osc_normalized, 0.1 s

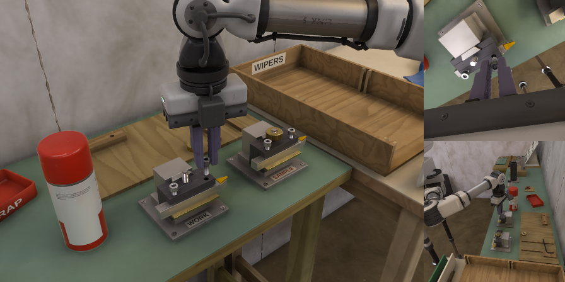R 643 -117 908, 0 0 -100, -50 -86 0, 11. Base. Camera 291 246 1267, 57 -61 -55, -74 -67 -2

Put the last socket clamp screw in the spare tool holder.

[0.001, 0.000, -0.007, 0.000, 0.000, 0.000, 1.00, 0.000, 0.000, 0.000]
